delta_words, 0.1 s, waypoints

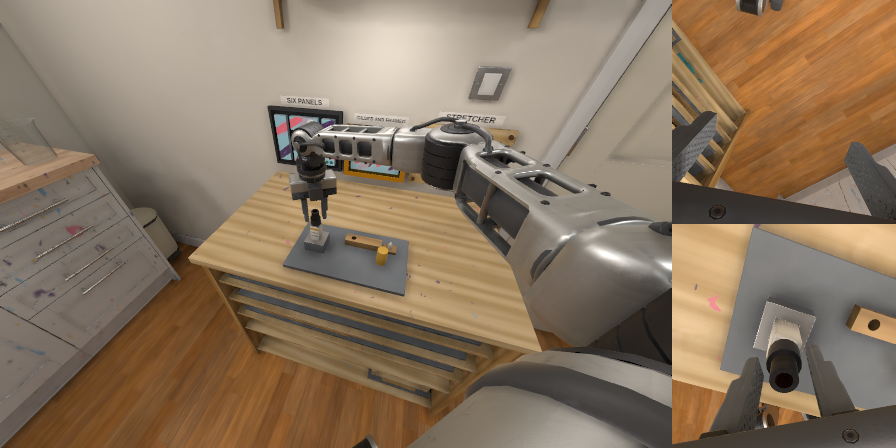R -57 387 488, 0 100 0, 97 0 25, 38. L -363 225 14, 0 100 0, -89 0 -45, 110. Base. Head -27 41. Camera 516, 0 65 76, 100 0 0

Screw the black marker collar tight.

R down 2 ccw 30 L right 0 B500500500 E503500
